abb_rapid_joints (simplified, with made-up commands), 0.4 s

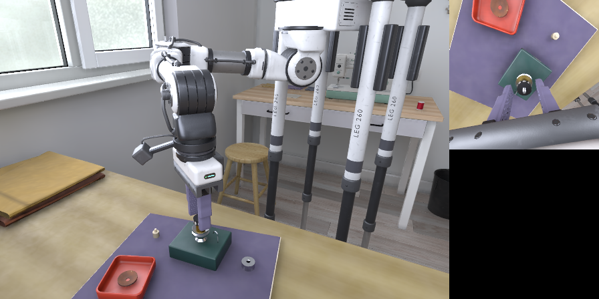R joints 34 95 -92 103 95 -87 -97, 720 148 90, -1 0 -100, -25 -97 0, 40. Torso joints 584. Camera 973 508 399, -61 -70 -38, -75 66 0
MoveAbsJ [34.3,94.6,-92.3,102.8,94.6,-86.8,-97.3], v10, fine, tool0;
g_MoveTo 40.5;
Set_torso [584.0];

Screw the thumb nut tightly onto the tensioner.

MoveAbsJ [34.2,96.3,-90.9,102.6,96.5,-87.8,-97.4], v50, fine, tool0;
